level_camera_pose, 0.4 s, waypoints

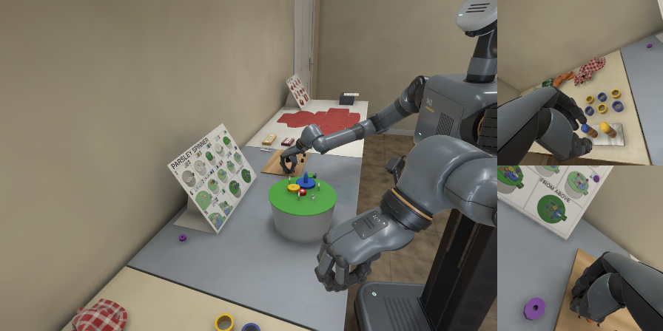R 145 636 1123, 0 100 0, -84 1 54, 5, tips 17 35 124, 24 56 125, 6 59 124, -13 40 61. L 130 373 301, 1 100 1, 99 -1 12, 23, tips 16 -27 124, 25 -67 125, 6 -67 125, -13 -40 66. Base. Camera 662, -4 47 88, 100 7 0
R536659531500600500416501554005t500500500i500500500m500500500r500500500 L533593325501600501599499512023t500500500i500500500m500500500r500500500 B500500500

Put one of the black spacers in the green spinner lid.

R536655530500600500416501554000t501509497i499494498m500496498r500500497 Lr500500499
